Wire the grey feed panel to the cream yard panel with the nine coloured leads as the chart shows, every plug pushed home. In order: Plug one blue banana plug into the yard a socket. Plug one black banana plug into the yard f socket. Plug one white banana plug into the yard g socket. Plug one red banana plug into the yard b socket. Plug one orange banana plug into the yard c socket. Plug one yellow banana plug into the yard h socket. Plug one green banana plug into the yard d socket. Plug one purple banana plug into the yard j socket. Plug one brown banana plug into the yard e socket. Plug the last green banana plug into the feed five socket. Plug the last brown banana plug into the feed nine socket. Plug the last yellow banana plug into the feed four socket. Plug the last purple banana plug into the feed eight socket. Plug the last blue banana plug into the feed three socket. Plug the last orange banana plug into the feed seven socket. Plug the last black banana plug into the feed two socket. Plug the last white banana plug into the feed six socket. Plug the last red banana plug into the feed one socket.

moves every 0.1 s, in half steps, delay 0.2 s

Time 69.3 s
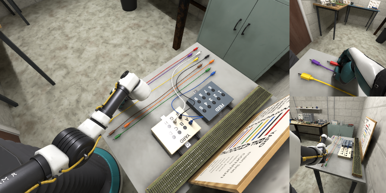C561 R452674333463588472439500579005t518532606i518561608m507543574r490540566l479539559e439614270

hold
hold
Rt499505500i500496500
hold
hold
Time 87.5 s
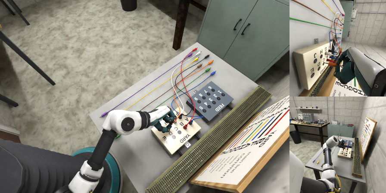C561 R524646294573554459550496586000t517537606i520551607m507545562r490543556l478541551e432635229

R535512489503518467500
R526512489501512477500t502512494i502490494l500501500
R514514493499506487500t501508496i501493496
R503512497t501506497i501494497
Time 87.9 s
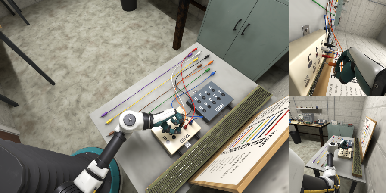C561 R532648291578537450559482578000t517537606i519551608m507545562r490543556l478542551e434634232

R498508499501500498500t501507497
R496504498
R496504498
hold
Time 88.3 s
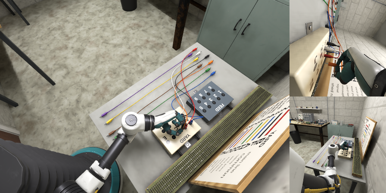C561 R533650291579535449559480578000t517536607i519551608m507545562r490543556l478542551e434634232

hold
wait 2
R495498502
R492498503
R492500503
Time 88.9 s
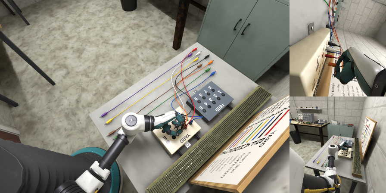C561 R532651291579535449559480578000t517536607i519551608m507545562r490543556l478542551e434634232

hold
R496502498
R498502499
R498506499
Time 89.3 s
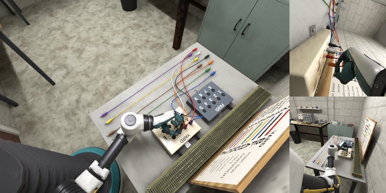C561 R532652291579535449560480578000t517536607i519551608m507545562r490543556l478542551e434634232

R501506498502500505500
R503508499503498512500
Rt502508496
hold
